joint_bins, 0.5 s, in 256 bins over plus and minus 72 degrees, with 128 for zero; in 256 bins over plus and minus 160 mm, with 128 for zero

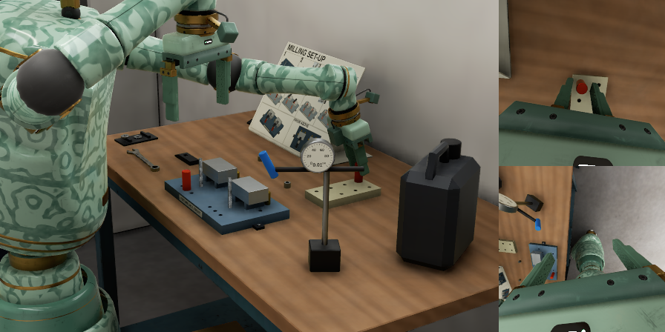R joints 148 67 -100 112 -120 147 -152, 397 -334 333, -1 0 -100, -61 -79 0, 110. L joints 86 6 -64 48 80 -106 -85, 709 123 55, 27 12 -95, 42 -91 0, 33. Torso joints 224. Base. Camera 525 -1628 716, -3 93 -35, 100 3 -1

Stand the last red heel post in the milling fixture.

128 128 128 128 128 128 128 255 128 128 128 128 128 128 128 0 128 128 128 128
